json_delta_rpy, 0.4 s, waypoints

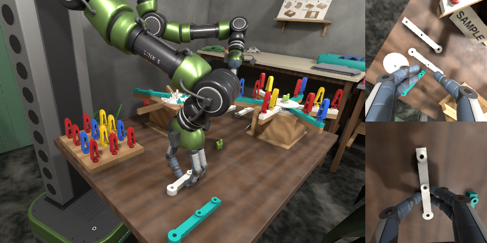R 588 -187 2, 5 -1 -100, 98 -19 5, 13, tips 0 -16 146, 12 15 147, -12 15 147. L 542 320 94, 0 0 -100, 29 -96 0, 27, tips 0 23 146, 12 -22 147, -12 -22 147. Base. Camera 770 -590 354, -40 82 -42, 89 46 5

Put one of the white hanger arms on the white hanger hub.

{"right": {"position": {"x": -1.2, "y": 0.4, "z": 22.0}, "rotation": {"roll": -0.3, "pitch": -1.0, "yaw": 0.5}, "grip": 0.00, "thumb": {"thumb_x": 0.0, "thumb_y": 11.1, "thumb_z": -4.9}, "index": {"index_x": 0.0, "index_y": -8.4, "index_z": -2.7}, "middle": {"middle_x": 0.0, "middle_y": -8.5, "middle_z": -3.0}}, "left": {"position": {"x": 0.1, "y": 0.1, "z": -0.2}, "thumb": {"thumb_x": 0.0, "thumb_y": 0.3, "thumb_z": 0.1}, "index": {"index_x": 0.0, "index_y": -0.3, "index_z": 0.1}, "middle": {"middle_x": 0.0, "middle_y": -0.4, "middle_z": 0.1}}, "base": {"forward": 0.0, "left": -0.1, "turn_left": 0.0}}
